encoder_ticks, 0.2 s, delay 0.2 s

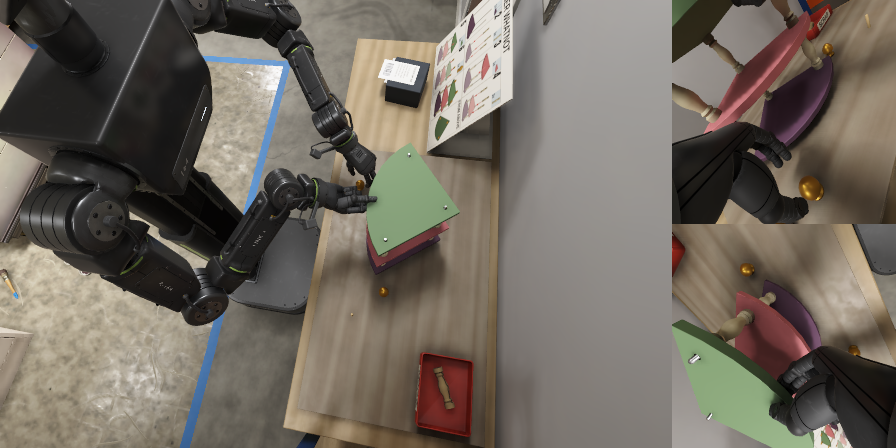R joints 7 15 -49 124 -16 -71 -137, 461 -4 236, 97 25 3, 1 9 -100, 7, tips 13 31 103, 20 50 104, 6 51 105, -9 36 47, -18 35 43. L joints 19 47 -60 113 17 -50 39, 411 132 72, 0 0 -100, -88 47 0, 42, tips 12 -12 104, 20 -67 106, 5 -67 105, -8 -34 55, -18 -33 50. Torso joints 925. Base. Camera 491 -308 941, -14 32 -94, 98 17 -8
2131,2221,1486,3453,1864,1239,487,7,13,31,103,20,50,104,6,51,105,-9,36,47,-18,35,43,2267,2581,1363,3333,2237,1475,2494,42,12,-12,104,20,-67,106,5,-67,105,-8,-34,55,-18,-33,50,925,0,0,2048

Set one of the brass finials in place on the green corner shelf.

2131,2223,1487,3453,1865,1242,488,0,15,47,96,19,42,102,4,43,101,-9,36,47,-18,35,43,2259,2573,1360,3313,2225,1492,2494,43,12,-11,104,20,-66,105,5,-67,105,-8,-34,55,-18,-33,49,925,0,0,2048
